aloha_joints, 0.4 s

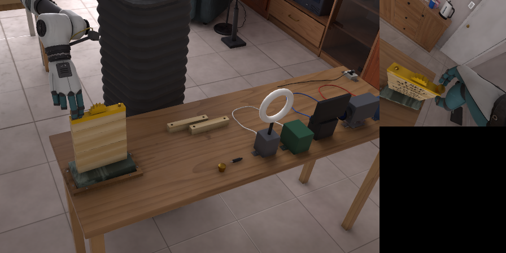R joints -1 70 93 55 -56 24, 447 -586 268, -1 0 -100, 96 -29 -1, 34, tips 15 22 124, 24 72 125, 6 71 125, -10 40 66, -21 39 59. Torso joints 445. Base. Camera 1296 -976 968, -55 54 -63, 65 75 8
[-0.015, 1.214, 1.624, 0.963, -0.981, 0.413, 0.36, 0.015, 0.022, 0.124, 0.024, 0.072, 0.125, 0.006, 0.071, 0.125, -0.010, 0.040, 0.066, -0.021, 0.039, 0.059, 0.445, 0.000, 0.000, 0.000]

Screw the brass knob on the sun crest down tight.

[0.229, 1.159, 1.367, 1.422, -1.143, -0.516, 0.36, 0.015, 0.022, 0.124, 0.024, 0.072, 0.125, 0.006, 0.071, 0.125, -0.010, 0.040, 0.066, -0.021, 0.039, 0.060, 0.444, 0.000, 0.000, 0.000]
